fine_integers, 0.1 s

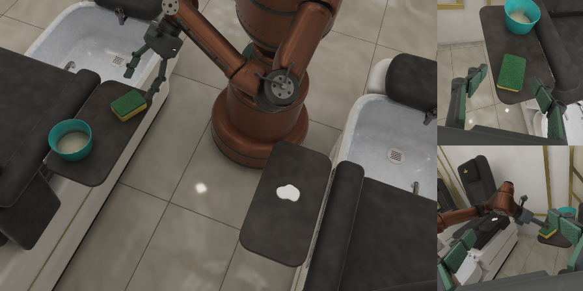R 481 -41 338, 17 97 -15, 98 -18 -3, 138. L 653 237 98, 62 21 -76, 32 -95 0, 93. Camera 799 1045 1056, -25 -46 -85, -92 40 5
48084,-4119,33796,-14668,-11981,-12358,13799,65323,23749,9770,-28063,-4533,-10445,9254

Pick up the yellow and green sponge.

48066,-4099,33805,-14654,-11990,-12357,13800,65911,22189,9532,-28160,-4530,-10325,9312
